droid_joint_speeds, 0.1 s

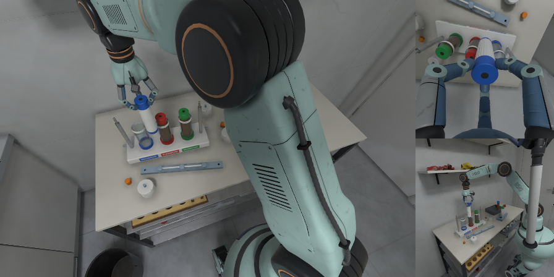R joints -26 29 71 -3 75 -40, 516 244 335, 0 -1 -100, 40 91 -1, 37, tips 0 -26 146, 23 13 146, -23 13 146. Torso joints 305. Base. Head -19 55. Camera 38 187 747, 54 -19 -82, -33 -95 0

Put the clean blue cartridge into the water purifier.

[-0.12, 0.64, -1.11, -0.03, 0.45, -0.15, 0.84, 0.000, 0.000, 0.000, 0.000, 0.000, 0.000, 0.000, 0.000, 0.000, 0.000, 0.000, 0.000, 0.00, 0.00, 0.00]
